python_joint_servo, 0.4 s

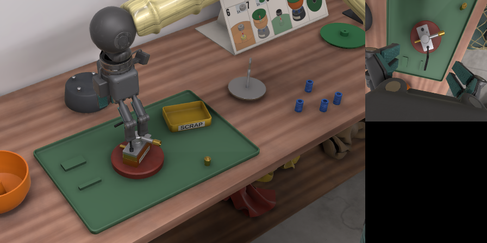R joints 116 10 72 90 -67 -82 -1, 719 144 162, 2 -8 -100, -96 28 -4, 112. Torso joints 571. Camera -2 807 957, 50 -59 -63, -75 -66 3
arm.servo_j([2.020, 0.180, 1.260, 1.567, -1.165, -1.439, -0.011])
arm.gripper.move(0.112)
torso.move(0.571)

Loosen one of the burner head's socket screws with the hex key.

arm.servo_j([2.001, 0.177, 1.277, 1.536, -1.142, -1.473, -0.117])
arm.gripper.move(0.072)
